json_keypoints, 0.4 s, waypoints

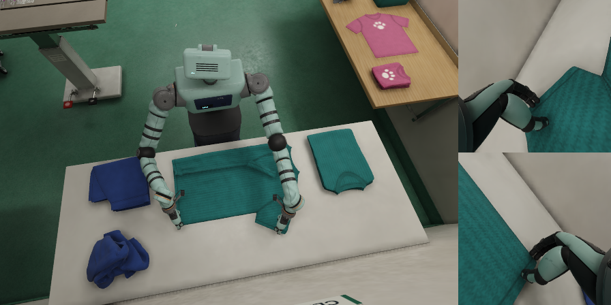R 644 -262 24, 0 0 -100, 99 15 0, 29, tips 12 19 104, 18 61 106, 3 61 105. L 749 219 24, 0 0 -100, -88 47 0, 30, tips 13 -18 104, 18 -60 105, 3 -61 105. Base. Camera 773 -30 1147, -37 6 -93, 17 99 0
{"right": {"points": [644.5, -262.6, 143.7, 619.9, -266.0, 23.7, 668.7, -258.8, 23.7], "thumb": [12.2, 18.8, 104.1], "index": [17.6, 60.6, 105.5], "middle": [3.4, 60.9, 105.5]}, "left": {"points": [748.9, 219.1, 144.4, 727.2, 230.9, 24.3, 771.5, 207.6, 24.4], "thumb": [12.5, -17.8, 104.4], "index": [17.7, -60.2, 105.5], "middle": [3.2, -60.7, 105.2]}, "base": [0.0, 0.0, 0.000]}

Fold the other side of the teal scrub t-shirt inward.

{"right": {"points": [644.0, -262.2, 133.5, 619.4, -265.7, 13.5, 668.1, -258.5, 13.5], "thumb": [12.4, 19.0, 104.6], "index": [17.5, 59.8, 105.5], "middle": [3.4, 61.0, 105.5]}, "left": {"points": [748.5, 219.3, 132.8, 726.8, 231.1, 12.8, 771.0, 207.8, 12.9], "thumb": [12.7, -18.5, 104.6], "index": [17.7, -60.4, 105.5], "middle": [3.3, -59.9, 105.3]}, "base": [-0.1, 0.0, 0.000]}
